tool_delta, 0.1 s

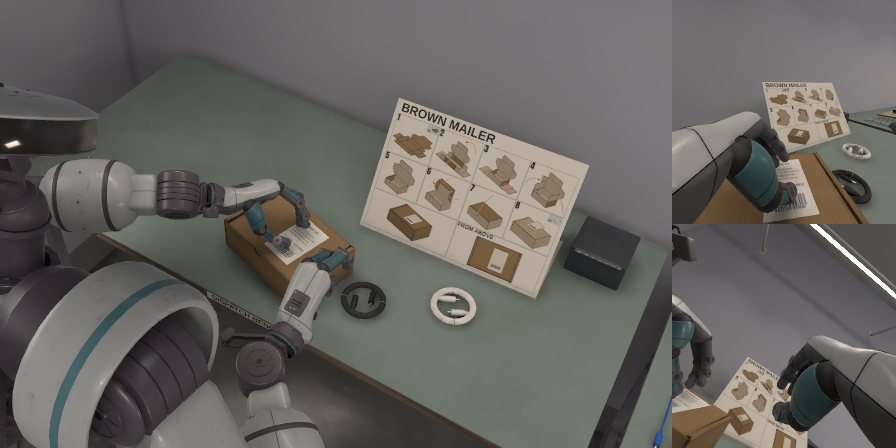R 35 1076 913, 50 46 73, 26 -89 39, 21, tips 22 37 153, 30 79 155, 6 78 154. L -50 1144 1080, 61 77 -18, -62 31 -72, 36, tips 22 -30 153, 29 -87 154, 6 -87 154. Base. Camera 2053, 3 72 69, 100 -3 0

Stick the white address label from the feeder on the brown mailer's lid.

R500500500500500500499t500500500i500500500m500499500 L506508490500500500502t498502500i500500500 B500500500
